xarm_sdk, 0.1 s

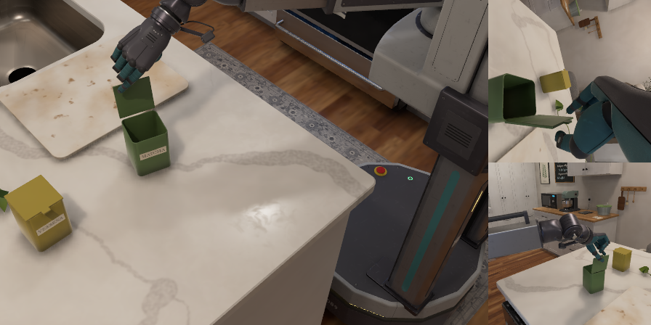R 361 740 195, 40 38 -84, -46 87 17, 16, tips 15 23 122, 15 72 123, 7 37 87, -9 31 79, -18 32 70. Camera -460 1223 991, 47 -47 -75, -70 -72 2
arm.set_servo_cartesian([360.5, 740.5, 195.4, 168.3, 31.3, -158.1])
arm.set_gripper_position(147)
arm.move_thumb(14.9, 23.1, 121.8)
arm.move_index(15.0, 71.6, 123.2)
arm.move_middle(6.6, 36.7, 86.5)
arm.move_ring(-8.8, 31.3, 78.5)
arm.move_little(-18.4, 32.1, 70.4)

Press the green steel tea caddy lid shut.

arm.set_servo_cartesian([351.9, 743.5, 196.9, 168.3, 31.3, -158.0])
arm.set_gripper_position(150)
arm.move_thumb(15.0, 22.8, 121.8)
arm.move_index(15.1, 71.8, 122.8)
arm.move_middle(6.6, 36.4, 86.0)
arm.move_ring(-8.2, 30.9, 77.3)
arm.move_little(-17.9, 32.5, 71.1)
